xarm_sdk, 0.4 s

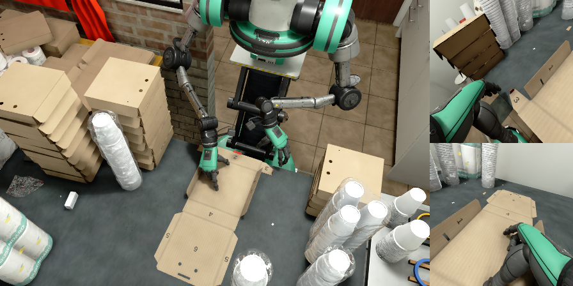R 462 -31 11, 2 43 -90, 100 -1 1, 76, tips 18 -17 121, 15 105 123, 7 44 74, -10 40 66, -22 39 59. L 321 123 42, 15 -12 -98, -36 -93 6, 96, tips 15 12 123, 21 -105 124, 4 -106 125, -13 -106 122, -28 -104 103. Base. Camera 1053 185 1192, -51 -21 -83, -35 94 -2
right.set_servo_cartesian([462.2, -30.5, 11.1, 179.2, -25.3, 89.8])
right.set_gripper_position(676)
right.move_thumb(17.6, -16.8, 120.8)
right.move_index(15.3, 105.3, 123.4)
right.move_middle(6.6, 43.8, 74.0)
right.move_ring(-9.8, 40.1, 65.8)
right.move_little(-21.5, 39.0, 59.1)
left.set_servo_cartesian([321.0, 123.5, 42.0, 176.5, -10.7, -20.3])
left.set_gripper_position(850)
left.move_thumb(15.4, 11.8, 122.9)
left.move_index(20.9, -105.3, 124.3)
left.move_middle(3.8, -106.2, 125.1)
left.move_ring(-12.5, -106.5, 121.6)
left.move_little(-28.4, -103.7, 102.5)
base.move(0.0, 0.0, 0.0)

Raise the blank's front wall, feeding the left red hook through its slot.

right.set_servo_cartesian([458.8, -31.0, -8.2, 180.0, -24.6, 89.1])
right.set_gripper_position(539)
right.move_thumb(11.5, -7.4, 122.9)
right.move_index(14.0, 91.1, 126.5)
right.move_middle(6.6, 43.8, 74.1)
right.move_ring(-9.8, 40.1, 65.5)
right.move_little(-21.3, 38.9, 59.1)
left.set_servo_cartesian([312.1, 97.5, 36.4, 178.5, -18.1, -10.5])
left.move_thumb(16.1, 11.7, 123.3)
left.move_index(21.0, -105.5, 124.2)
left.move_middle(3.9, -106.5, 125.0)
left.move_ring(-12.1, -107.2, 122.1)
left.move_little(-28.6, -104.1, 102.3)
base.move(0.0, -0.2, 0.0)
